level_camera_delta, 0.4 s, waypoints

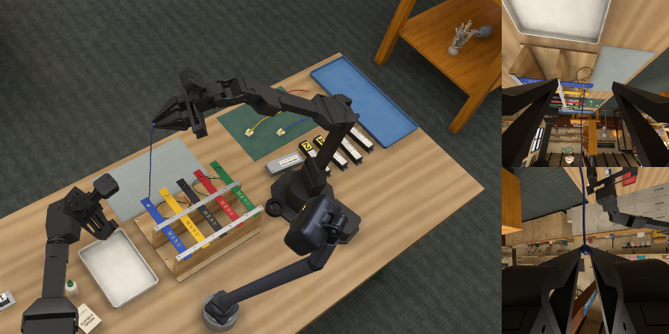R -51 1055 846, -88 42 -23, 26 1 -96, 11. L -162 1353 755, 42 81 40, -68 -1 73, 66. Camera 2343, 13 81 57, 99 -15 0

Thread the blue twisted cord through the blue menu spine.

R500502500499502500498 L500500500499502501500
